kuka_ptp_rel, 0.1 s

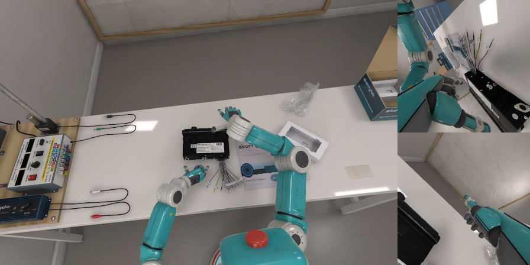R joints 121 67 -80 92 -125 98 -114, 406 -351 137, 19 -6 -98, 61 -78 17, 0, tips 42 63 53, 15 53 70, 3 55 73, -9 51 70, -21 45 60. L joints 108 6 -86 74 -55 42 75, 396 -159 90, 59 -60 -54, 75 65 10, 47, tips 10 8 81, 10 -70 82, 4 -29 49, -7 -26 44, -14 -26 40. Torso joints 224. Camera 181 4 808, 36 -33 -87, -77 -64 -7

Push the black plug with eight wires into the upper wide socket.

L: PTP_REL {A1 0.57, A2 1.73, A3 0.81, A4 0.60, A5 0.70, A6 1.49, A7 -0.32}
L: GRIP(47.7)
